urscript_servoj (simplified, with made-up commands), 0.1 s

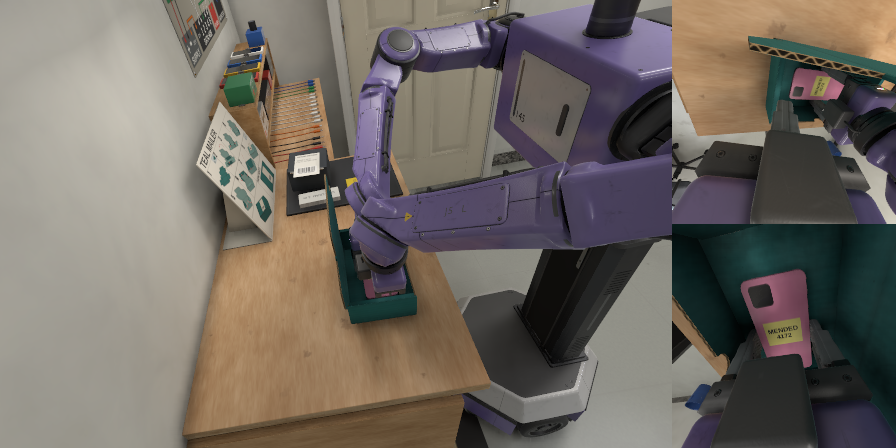R joints 101 -3 57 76 -49 -72 4, 484 65 18, 1 0 -100, 100 -6 1, 69. L joints 131 42 35 107 -34 -59 48, 487 183 110, -1 -27 -96, -5 -96 27, 0. Torso joints 772. Base. Camera 552 578 642, 0 -74 -67, -98 13 -15
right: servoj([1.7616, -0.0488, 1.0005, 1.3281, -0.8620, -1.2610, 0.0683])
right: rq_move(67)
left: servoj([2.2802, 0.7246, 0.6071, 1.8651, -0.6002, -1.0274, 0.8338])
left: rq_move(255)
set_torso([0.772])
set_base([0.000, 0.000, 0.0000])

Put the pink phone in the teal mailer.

right: servoj([1.7588, -0.0511, 0.9984, 1.3258, -0.8639, -1.2577, 0.0674])
right: rq_move(40)
left: servoj([2.2809, 0.7250, 0.6067, 1.8664, -0.6008, -1.0270, 0.8343])
left: rq_move(254)
set_base([0.000, 0.000, -0.0004])
